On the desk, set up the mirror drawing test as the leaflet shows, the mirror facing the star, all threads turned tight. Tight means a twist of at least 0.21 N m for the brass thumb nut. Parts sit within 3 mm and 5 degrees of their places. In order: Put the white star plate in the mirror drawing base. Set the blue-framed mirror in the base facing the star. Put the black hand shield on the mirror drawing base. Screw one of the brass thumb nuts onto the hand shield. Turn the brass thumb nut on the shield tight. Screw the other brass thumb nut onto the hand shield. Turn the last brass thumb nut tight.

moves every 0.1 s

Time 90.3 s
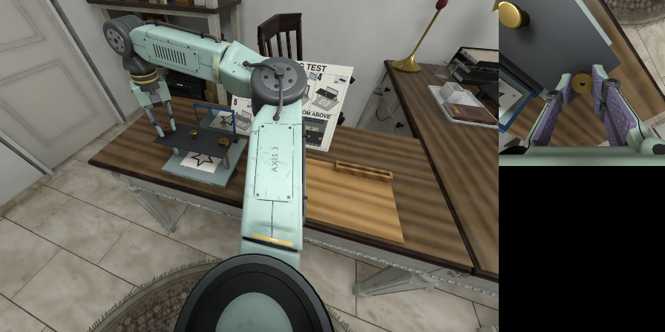C548 R430591375500600500414500449027e510542335

R500500501500556500500e499502501
R500500501500556500500
R500500501500556500500
R500500501500556500500e500501501
R500500501500557500500
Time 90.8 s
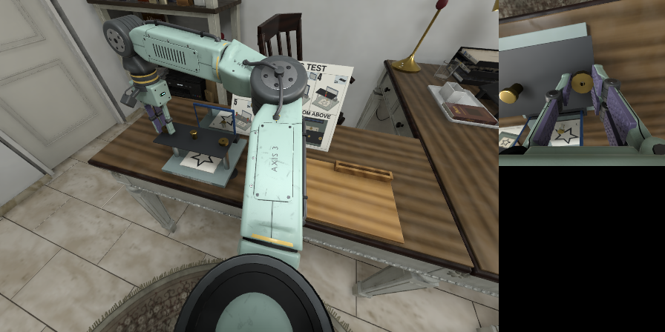C548 R430591375500600500411500545027e510542335

R500500501500557500500
R500500501500556500500e499502501
R500500502500557500500
R500500502500554500500
R500500502500534500500
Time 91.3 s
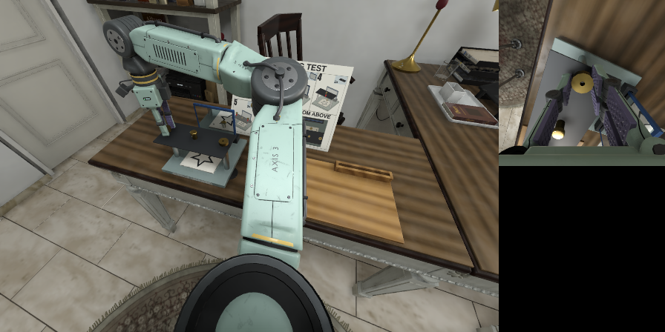C548 R430591375499600500489500599027e510541335

R500500502500514500500
hold
hold
hold
R500500502500501500512
R500500502500498500500
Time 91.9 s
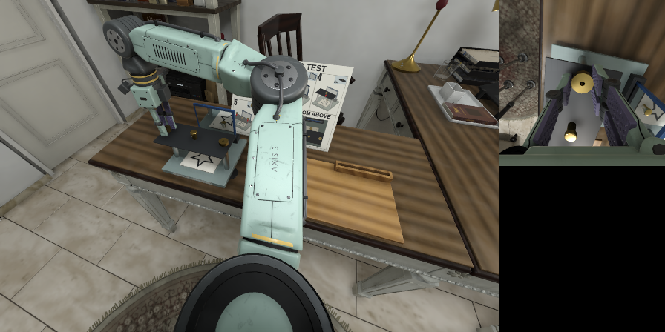C548 R430591375499600500511500599028e510541335

R500500502500478500500e499501501
R500500500500456500500
R500499499500443500500
R500500499500441500500e500511504
R500500500500441500500
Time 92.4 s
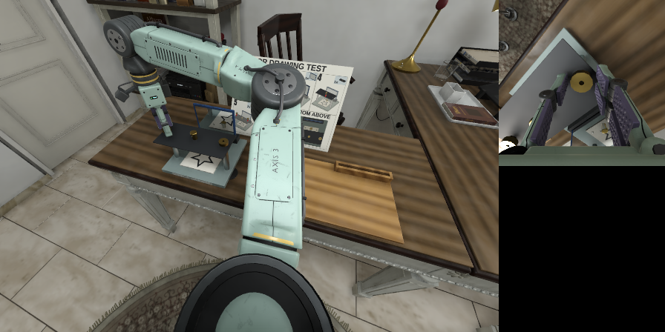C548 R430591376500600500452500588039e510545336

R500500500500442500500e499509503
R500501500500442500500
R500501500500441500500e499508503
R500500500500442500500
R500499500501441500500
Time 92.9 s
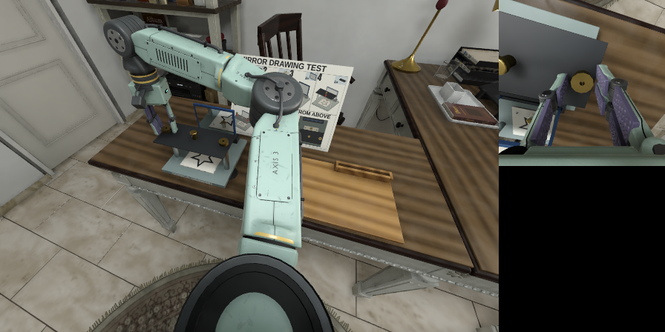C548 R430591375500600499400500504039e510550338

R500500500500441500500e499508502
R500501500500442500500
R500500500500441500500e498506502
R500500500500442500500e499499500
R500500500500442500500e502492497
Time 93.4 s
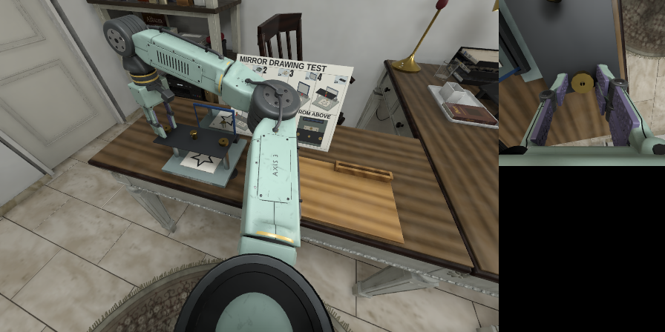C548 R430591375500600499454499411039e509553339

R500500500500441500500
R500500500500441500500e500504501
R500500501500441500500
R500500500500442500500e501495498
R500500500500442501500e501493498
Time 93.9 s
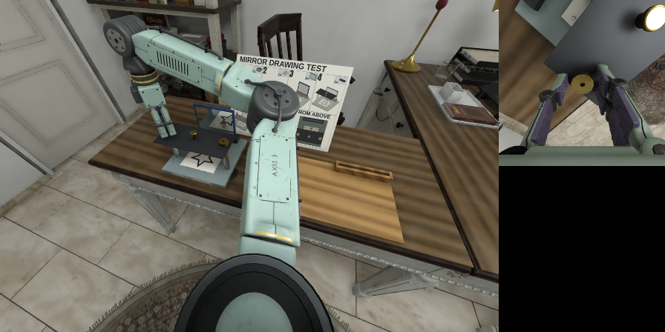C548 R430591376500600499552499415039e509553339

R500499500501441501500
R500500500500442501500e500506502
R500501500500441500500e500503501
R500500500500442500500e501494498
R500500500501442500500e500495499
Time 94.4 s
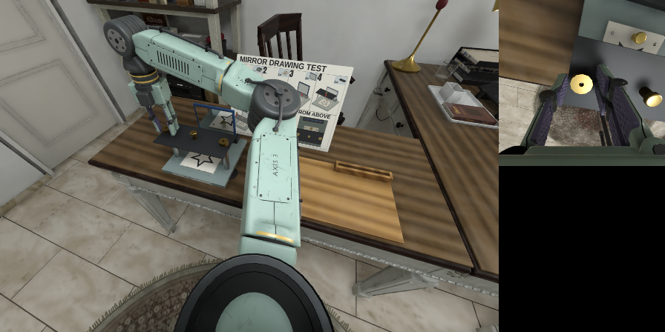C548 R430591376500600499600500502039e509552338

R500500500501442500500
R500500500500442500500e499507502
R500500500500445500461
R500500500500463500500
R500500500500488500500
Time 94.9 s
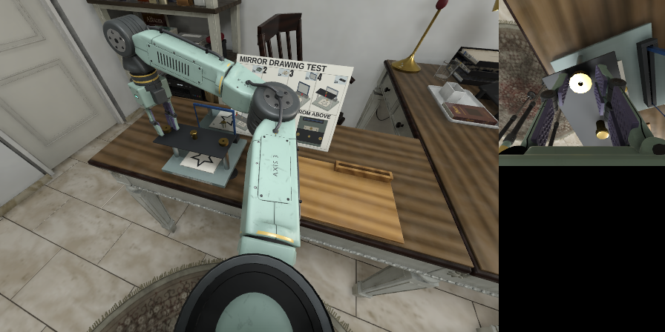C548 R430591376500600500559500581033e509555339

R500500500500519500500e500495499
R501500501500544500500
R501500501500557500500e501492498
R501500501500560500500e502490497
R501500501500559500500
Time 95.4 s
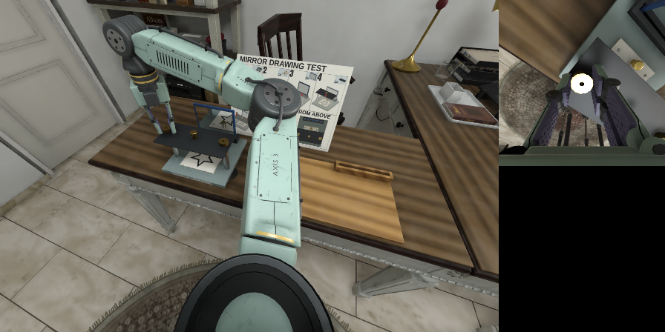C548 R430591375500600500596500527027e509552338

R500500501500560500500e501491497
R500500501500559500500
R500500501500559500500e500489497
R500500501500558500500
R500500501500559500500e500489496
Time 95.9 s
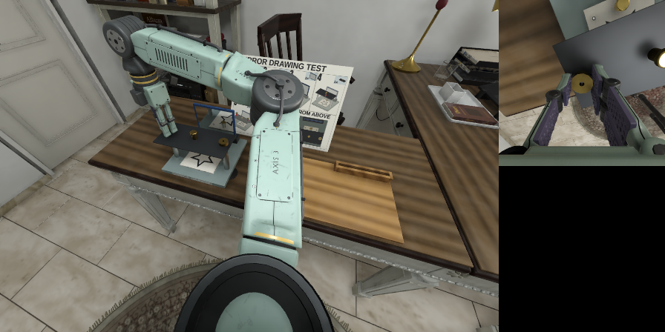C548 R430591375500600500573500431027e510548337

R500500501500560500500
R500500501500559500500e499488496
R500500501499558500500
R500500501499560500500e499487495
R500500501500558500500e499495498
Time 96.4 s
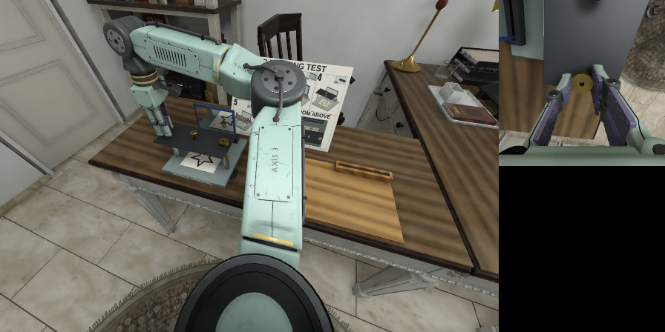C548 R430591375500600500477500403027e510542335

R500500501500559500500
R500500501500559500500
R500500501500559500500e500499500
R500500501500559500500
R500500501500558500500
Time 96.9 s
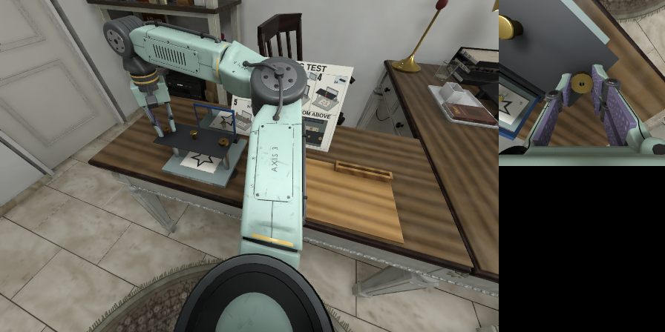C548 R430591375500600500405499470027e510542335

R500500501500558500500e500503501
R500500501500558500500
R501500501500559500500
R501500501500558500500e499501501
R501500501500559500500
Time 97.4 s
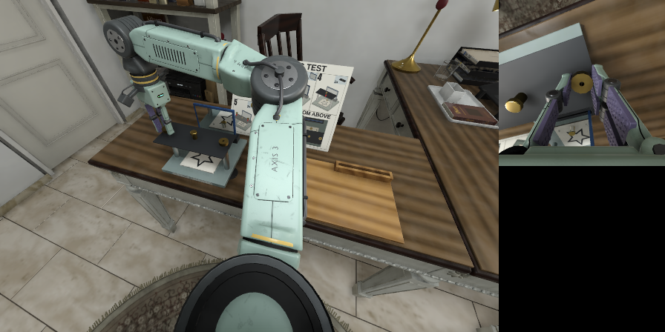C548 R430591375499600500419500558027e510542335

R501500501500558500500
R501500501500560500500e498489496
R501500501499555500500
R501500501499536500500
R501500501500514499500
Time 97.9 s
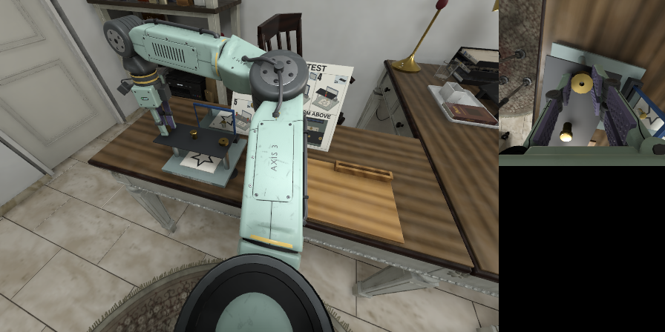C548 R430591375499600500506500600027e510539333

R501500501500503499500
hold
hold
R501500501500501500512
R501500501500498500500
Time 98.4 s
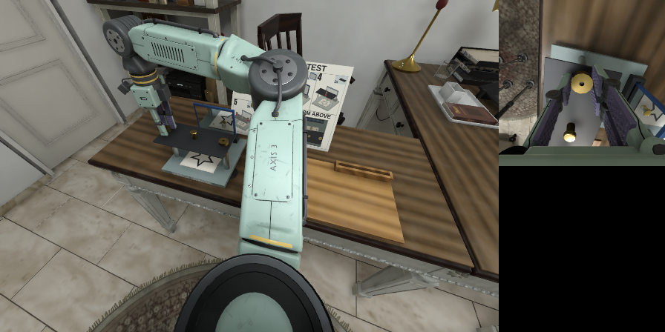C548 R430591376499600500510500600029e510538333

R500500501500479500500e500501501
R500500500500458500500
R500500499500446500500
R500501499500445500500e500511504
R500500500500444500500
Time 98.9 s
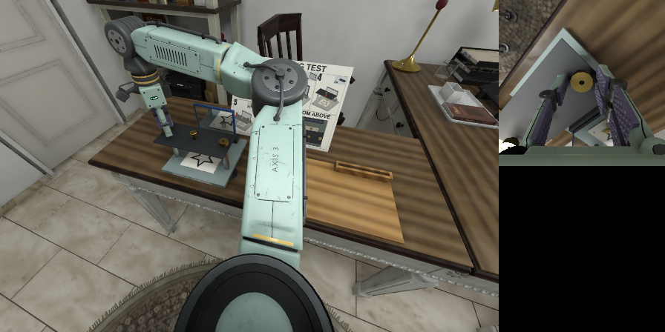C548 R430591375499600500445500584039e510542335

R499499500500444500500e499508503
R500500500500444500500
R500500500501444500500
R500501500501444500500e501510503
R500500500500443500500
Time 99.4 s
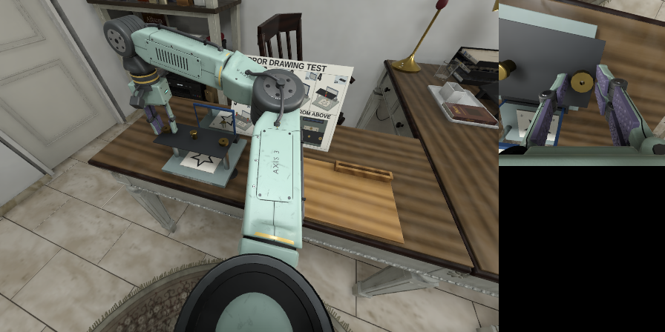C548 R430591376499600500400499501039e510548337

R500500500500444500500e498507503
R500500500500445500500
R500500500500445500500e499507502
R500501500500444500500
R500500501501444500500e499506502
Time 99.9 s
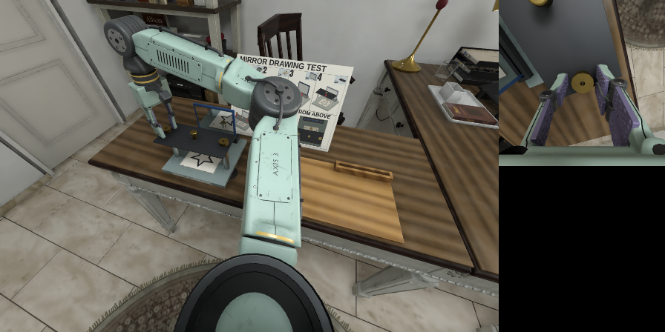C548 R430591376500600499444499417039e509552338

R500500500501443500500
R500500499500444500500e500497499
R500501500500445500500e500492498
R500500501500444500500
R500499500500443500500e499504501
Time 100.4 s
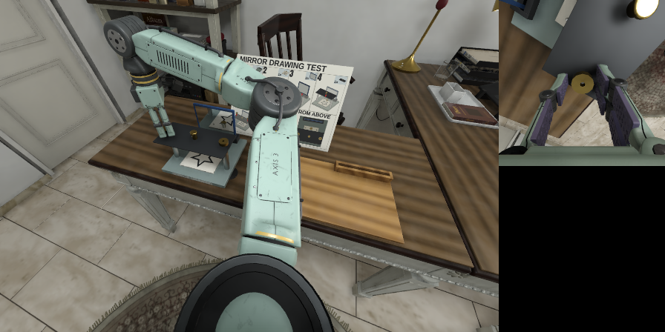C548 R430591376500600500538500407039e509552338

R500500500500443500500
R500500500501443500500e501493498
R500500500500444500500e501493498
R500499500500445500500
R500500500500443501500e500506502
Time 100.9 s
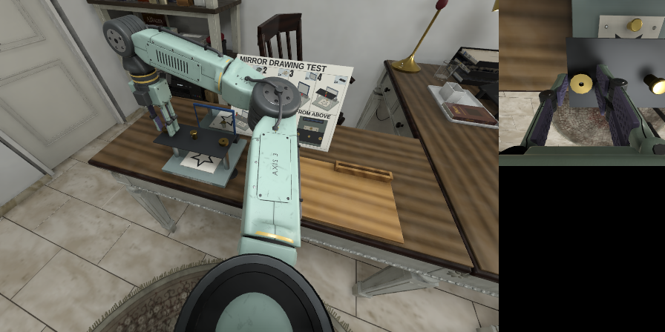C548 R430591376500600500598500481039e509552339

R500501500500443500500
R500500500501444500500e501497499
R499500500500448500461e501493498
R500500500500465500500
R500500500500488500500
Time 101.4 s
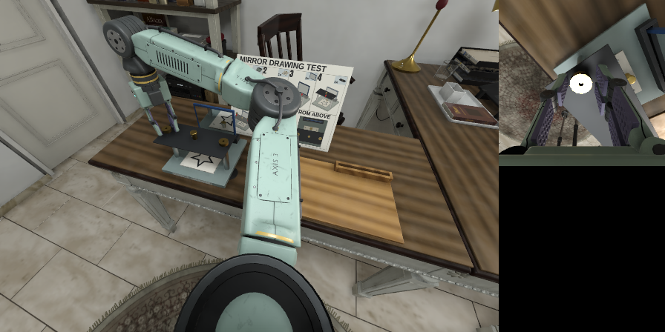C548 R430591376500600500577500564035e509552338

R500501500500518500500e500497499
R501500500500542500500
R501500500500554500500e502491497
R501500500500556500500
R501500500500556500500e501490497
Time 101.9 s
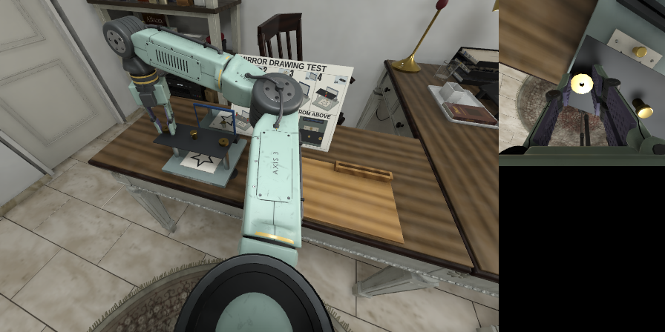C548 R430591376500600500600500504027e510549338

R500500500500556500500
R500500500500557500500e500489496
R500500501500557500500
R500500501500557500500e500487495
R500500501500556500500
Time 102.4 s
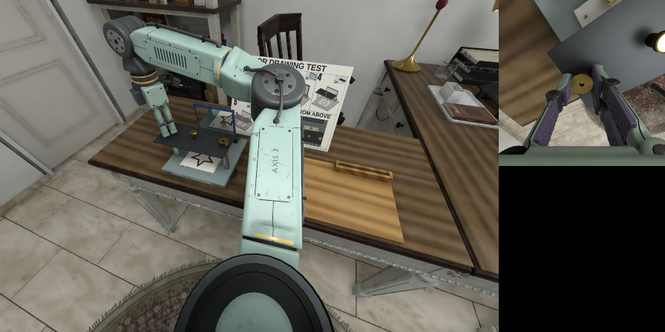C548 R430591375500600500558500419027e510544336

R500500501500556500500e499489496
R500500501500557500500e499496499
R500500501500556500500
R500500501500555500500
R500500501500557500500e500501500
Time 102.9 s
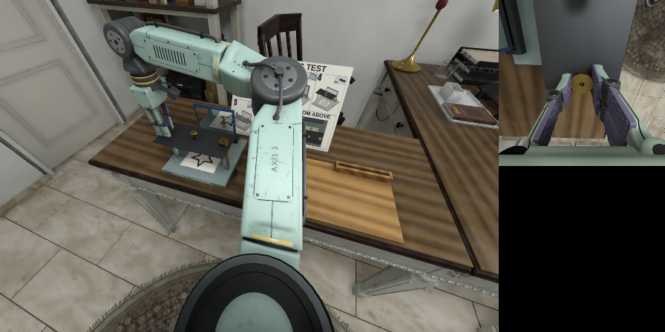C548 R430591375500600500465500406027e510541335

R500500501500557500500
R500500501500557500500
R500500502500556500500e499502501
R500500502500557500500
R500500502500556500500
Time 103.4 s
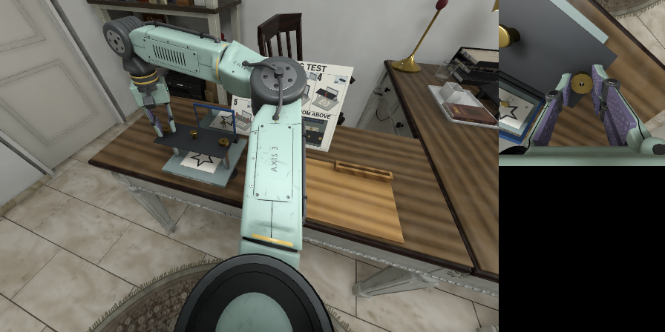C548 R430591375500600500405500469027e510542335

R500500502500557500500e500502501
R501500502500556500500
R501500502500556500500
R501500502500556500500e500501500
R501500502500556500500e500505502
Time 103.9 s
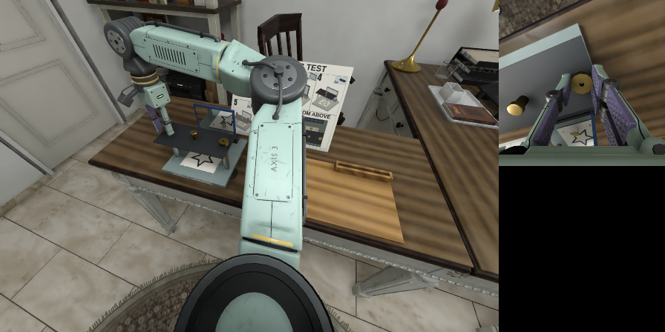C548 R430591375499600499428500569027e510541335

R501500501500557500500
R501500501500556499500e499492497
R501500501500553499500
R501500501500534499500
hold
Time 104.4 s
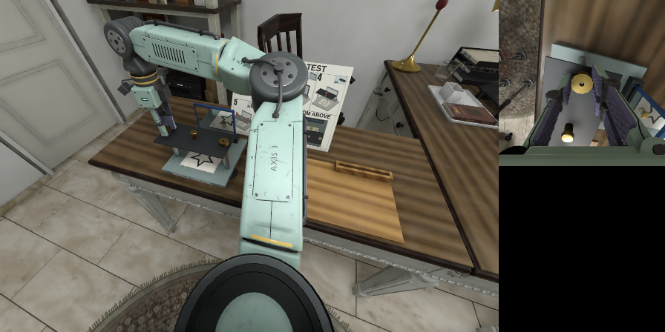C548 R430591375499600500509500600027e510539334

hold
hold
R501500501500501500512
R501500501500498500500
R501500501500479499500e499502501
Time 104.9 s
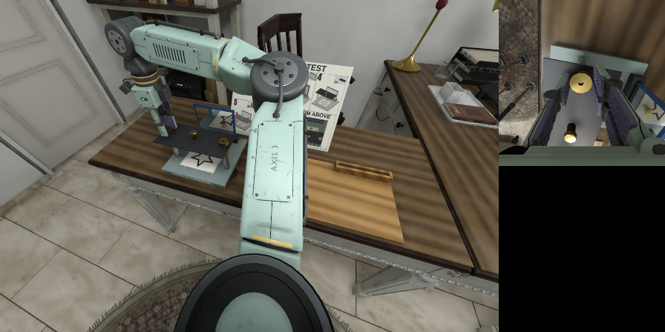C548 R430591376499600500512500599031e510539334

R500500500500458499500
R499500499500446500500e500510504
R499500500500445500500
R500500500500444500500e500510504
R500500500500444500500
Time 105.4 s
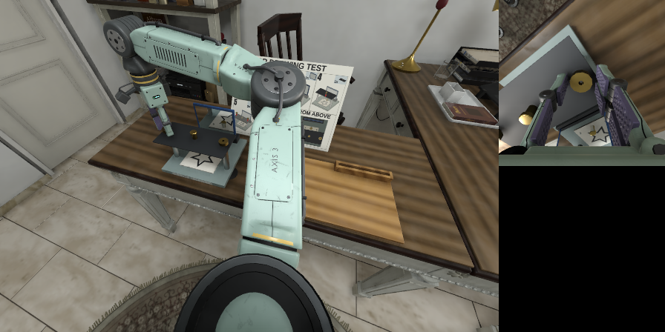C548 R430591376500600500431500573039e510544336

R500500500500444500500e501509503
R500500500500444500500
R500500500500444500500e499508503
R500500500500445500500
R500500500500443500500e499508502
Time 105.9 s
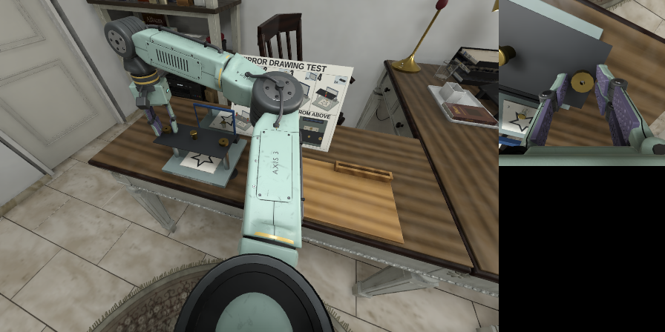C548 R430591376500600499401500483039e510549338

R500500500500444500500
R500500500500444500500e499507502
R500500500500445500500
R500500500501443500500e500506502
R500501500500444500500e499503501
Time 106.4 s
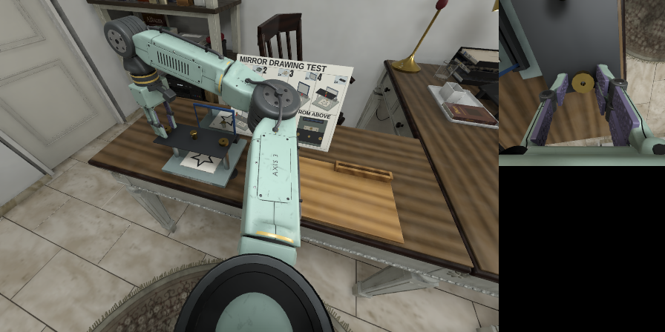C548 R430591376500600500459499409039e509553339

R500500500500443500500e501494498
R500500500500445500500e501494498
R500499500500445500500
R500500500500444500500e500505501
R499501500500444500500e501503500
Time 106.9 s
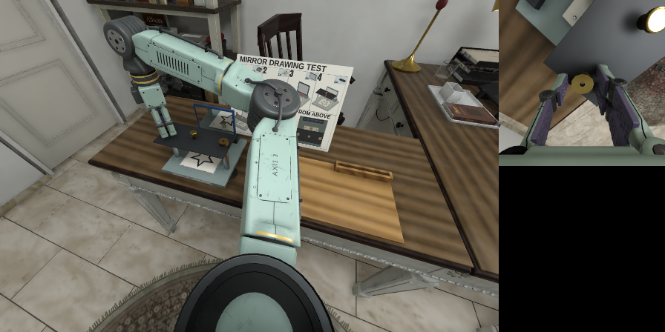C548 R430591376500600499545500411039e509553339

R500500500500444500500e501494498
R500500500500444500500e500496499
R500500500500445501500
R500500500500443501500e500507502
R500500500500444500500e501502500
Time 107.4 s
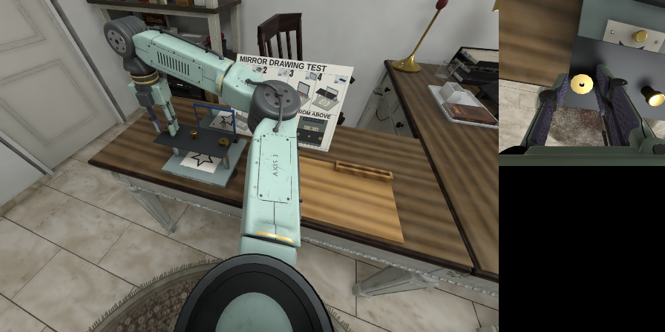C548 R430591376499600500600501499039e509553339

R500500500501445500500e501492498
R500500500500448500461
R500500500500464500500e499498500
R500500500500488500500
R500500500500518500500
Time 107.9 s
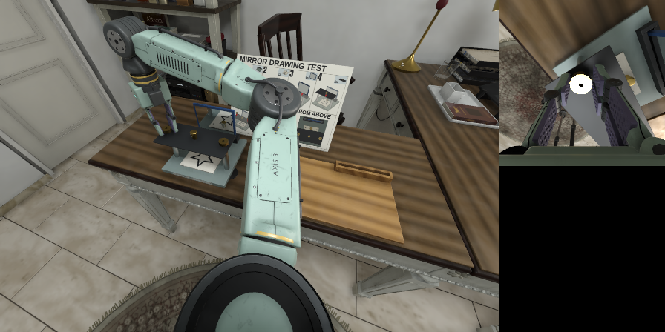C548 R430591375500600500577500564028e509552338

R501500500500542500500e500495499
R501500500500555500500
R501500500500556500500e501490497
R501500500500557500500
R500500500500556500500e500490497
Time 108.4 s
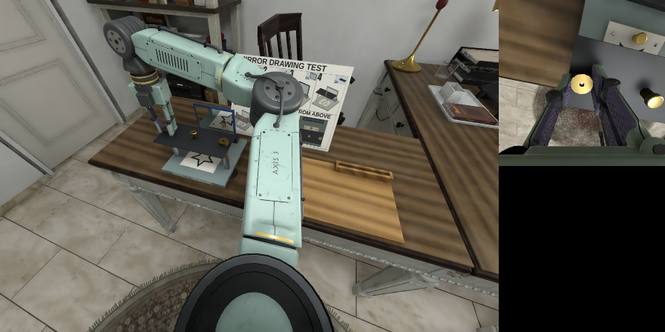C548 R430591376500600500600500492027e510549337

R500500500500558500500
R500500500500557500500e500489496
R500500500500556500500
R500500501500557500500e499488496
R500500501500556500500
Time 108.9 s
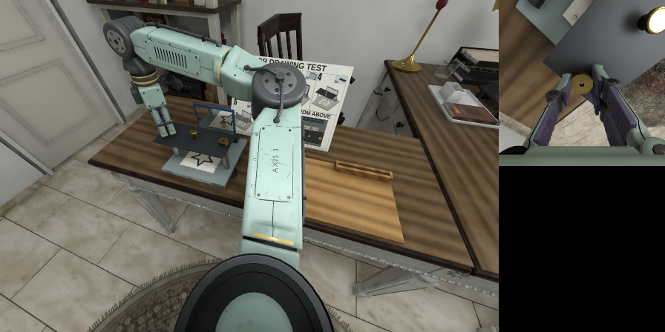C548 R430591375500600500538500407027e510544336

R500500501500556500500
R500500501500556500500e499500500
R500500501500557500500
R500500501500557500500
R500500501500556500500e499501501
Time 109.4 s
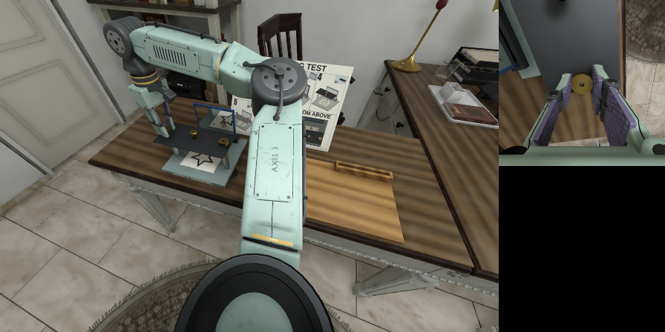C548 R430591375500600500443500418027e510542335

R500500502500555500500
R500500502500553500500
R500500502500544500500
R500500502500536500500e500503501
R500500502500530500500
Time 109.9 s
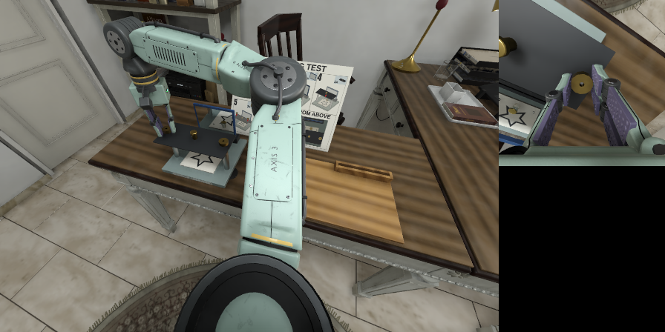C548 R430591375500600499401500486027e510542335

R500500502500527500500
R501500502500518500500
hold
R501500501501503500500
hold
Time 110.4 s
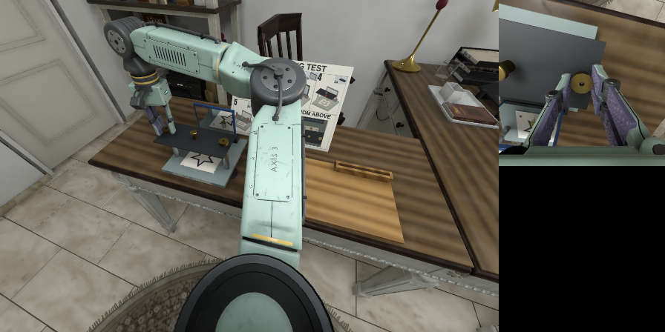C548 R430591375500600499401500511027e510542335

hold
R501500501500501500531
hold
R500499501
hold
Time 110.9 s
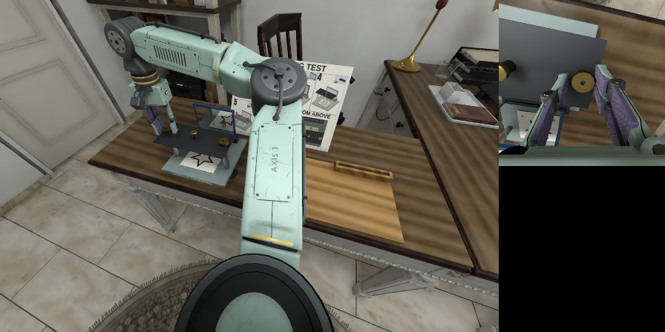C548 R430591376500600500401500512040e510542335

hold
hold
hold
hold
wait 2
R500495500500500500522
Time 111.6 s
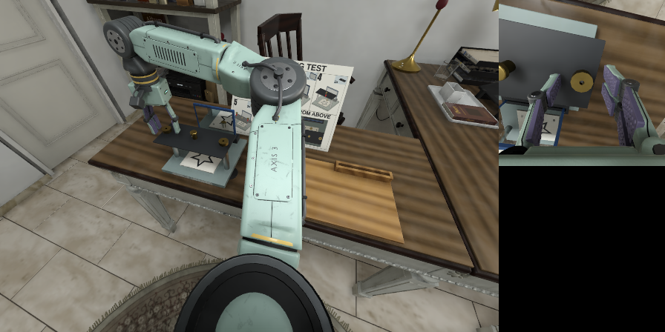C548 R430591376500600500401500512058e510542335

R501488499500499500500
R502478497500496500500
R504472494500493500500
R507468487500489500500e506485492
R511468480500486500500e512483490
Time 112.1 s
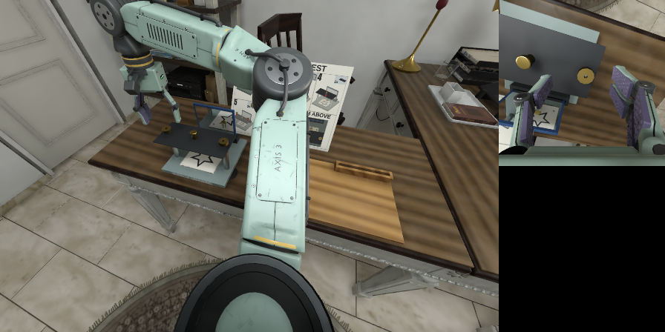C548 R432578372500600500400500500080e511538333

R513470476500486500500
R513477478500488499500
R510485483500491499500
R507491488499494499500
R503495493499497500500
